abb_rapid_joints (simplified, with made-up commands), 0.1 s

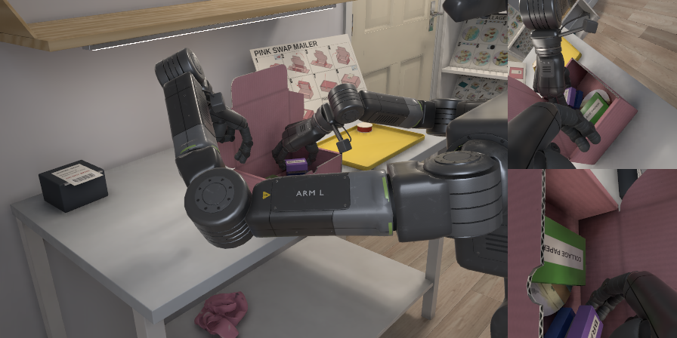R joints 80 27 -67 102 37 -78 8, 606 -73 50, 39 -35 -85, 66 75 -1, 50, tips 15 15 124, 24 80 125, 6 80 125, -10 43 56, -22 42 51. L joints 90 37 -49 77 100 -99 -60, 563 195 156, 14 3 -99, 15 99 5, 50, tips 15 -14 124, 24 -80 125, 7 -79 125, -10 -40 67, -22 -39 60. Torso joints 171. Base. Camera -177 835 549, 66 -64 -39, -71 -70 -5
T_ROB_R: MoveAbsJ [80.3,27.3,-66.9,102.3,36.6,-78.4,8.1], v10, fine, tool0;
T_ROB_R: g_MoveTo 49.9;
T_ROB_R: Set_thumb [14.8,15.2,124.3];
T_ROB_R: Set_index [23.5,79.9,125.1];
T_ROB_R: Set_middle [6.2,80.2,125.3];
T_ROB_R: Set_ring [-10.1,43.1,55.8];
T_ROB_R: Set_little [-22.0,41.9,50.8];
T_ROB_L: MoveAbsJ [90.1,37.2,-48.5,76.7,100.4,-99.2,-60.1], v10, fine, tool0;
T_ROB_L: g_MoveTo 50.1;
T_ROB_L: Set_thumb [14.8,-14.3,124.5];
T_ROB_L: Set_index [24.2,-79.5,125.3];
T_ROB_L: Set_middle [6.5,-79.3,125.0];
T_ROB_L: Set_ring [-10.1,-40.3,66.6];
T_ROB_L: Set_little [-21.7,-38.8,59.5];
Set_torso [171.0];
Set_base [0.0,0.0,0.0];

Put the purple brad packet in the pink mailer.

T_ROB_R: MoveAbsJ [78.9,27.6,-67.5,102.3,35.1,-77.1,8.5], v100, fine, tool0;
T_ROB_R: g_MoveTo 35.1;
T_ROB_R: Set_thumb [14.8,21.2,124.3];
T_ROB_R: Set_index [23.5,76.9,125.1];
T_ROB_R: Set_middle [6.3,77.2,125.3];
T_ROB_R: Set_ring [-10.2,43.4,55.7];
T_ROB_R: Set_little [-21.6,41.9,50.7];
T_ROB_L: MoveAbsJ [90.1,37.2,-48.6,76.6,100.4,-99.2,-60.1], v10, fine, tool0;
T_ROB_L: g_MoveTo 49.8;
T_ROB_L: Set_thumb [14.9,-14.7,124.5];
T_ROB_L: Set_index [24.2,-79.6,125.3];
T_ROB_L: Set_ring [-9.9,-40.4,67.0];
T_ROB_L: Set_little [-21.5,-38.8,59.5];
Set_base [0.1,0.0,0.0];
